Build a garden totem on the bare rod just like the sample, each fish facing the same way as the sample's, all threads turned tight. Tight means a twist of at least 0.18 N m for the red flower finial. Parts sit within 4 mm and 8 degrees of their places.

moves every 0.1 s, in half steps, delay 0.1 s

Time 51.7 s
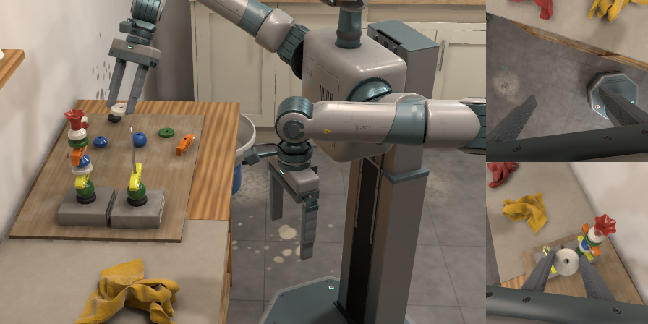C532 R425712650473585455414500551052e455655767 L529722531500600500461500592128e615655529

R539500433e492480434
R525514459
hold
hold
hold
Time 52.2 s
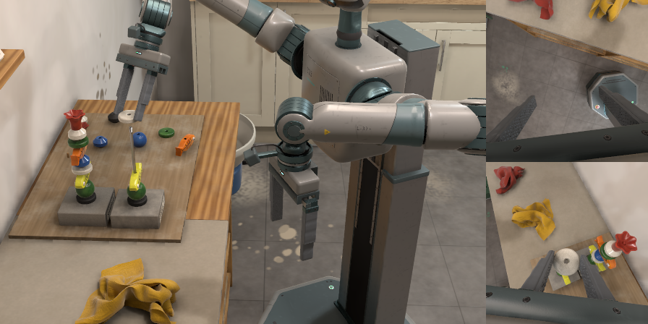C532 R431711639473585454414500551052e454650755 L529722531500600500461500592128e615655529

R501498504
hold
hold
hold
R500500506
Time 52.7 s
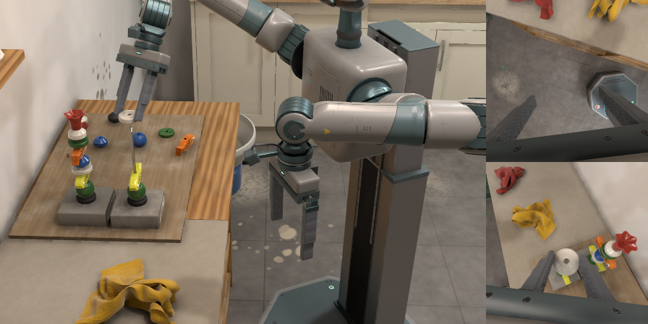C532 R431711639473585454414500551052e454650755 L530722531500600500461500592128e615655529

hold
hold
hold
hold
R503514503
R505528503
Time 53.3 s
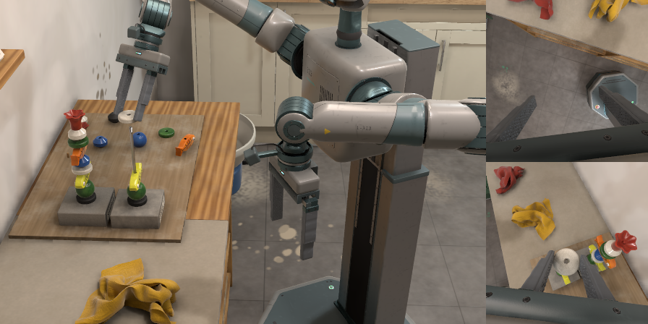C532 R431712639473585454414500551052e453650755 L530722531500600500461500592128e615655529

R505536503
R502530501
R502532501
R501538504
R501564504e486526493
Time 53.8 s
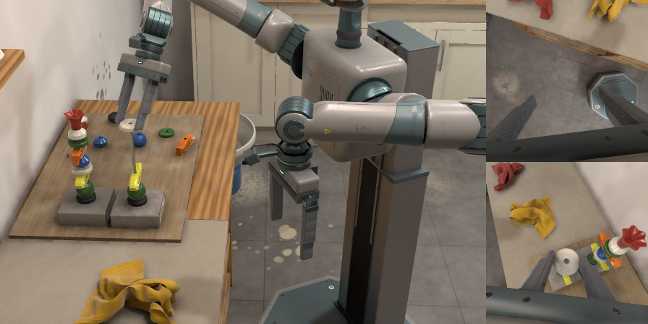C532 R431719639473585454414500551052e452654754 L530722531500600500461500592128e615655529

R501588504e482536492
R503610503e476546487
R500616502e472556486
R500612502e471560484
R500600502e476556485
